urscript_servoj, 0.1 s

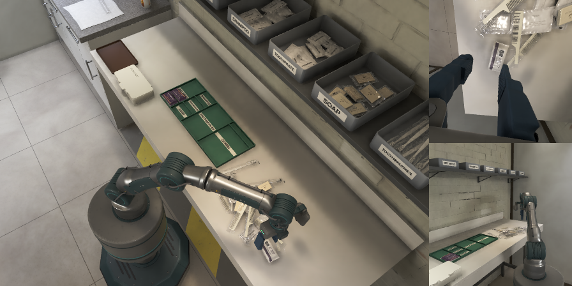R joints 56 36 56 0 87 41, 397 -542 116, 1 0 -100, 99 -13 1, 52. Torso joints 18. Base. Camera -61 -843 1422, 32 49 -81, 84 -55 0
servoj([0.9788, 0.6370, 0.9852, 0.0062, 1.5125, 0.7233])
rq_move(107)
set_torso([0.018])
set_base([0.000, 0.000, 0.0000])

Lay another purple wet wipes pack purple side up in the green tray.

servoj([0.9542, 0.5851, 1.0904, -0.0482, 1.3903, 0.7548])
rq_move(92)
